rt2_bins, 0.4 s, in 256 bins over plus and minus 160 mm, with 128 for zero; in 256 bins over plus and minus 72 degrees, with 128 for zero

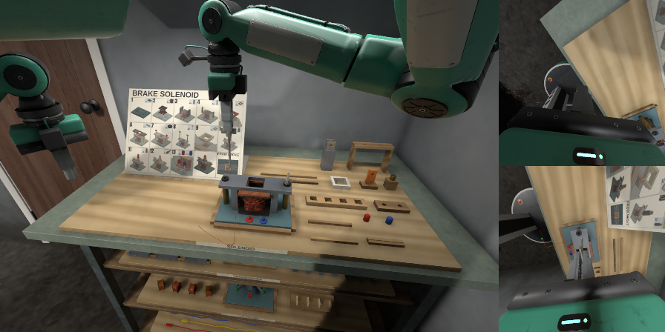R 449 -158 259, 0 0 -100, 99 -17 0, 4. L 378 195 177, 1 -1 -100, 64 -77 1, 0. Base. Camera -66 -195 448, 86 -2 -50, -3 -100 0

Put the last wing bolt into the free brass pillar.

0 124 138 118 128 128 128 254 128 128 128 128 128 128 255 128 128 128
